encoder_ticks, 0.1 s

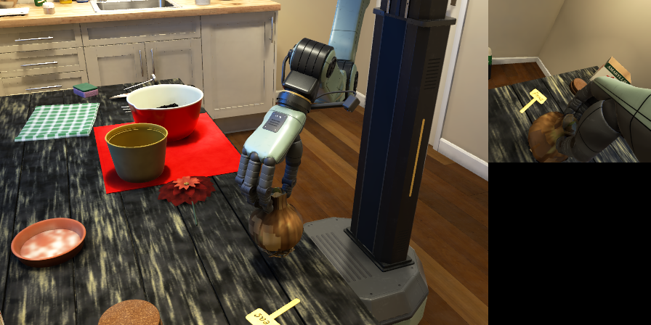R joints -51 37 81 -14 -84 21, 556 534 163, -1 0 -100, 89 45 0, 40, tips 19 26 148, 28 86 150, 5 84 150, -16 79 145. Torso joints 608. Camera 869 1234 621, -30 -84 -45, -94 34 0
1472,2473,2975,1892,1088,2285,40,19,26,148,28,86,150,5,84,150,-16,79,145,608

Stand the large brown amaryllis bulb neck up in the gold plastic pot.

1485,2495,3032,1888,1009,2274,25,23,61,138,27,64,144,6,72,146,-16,79,145,608
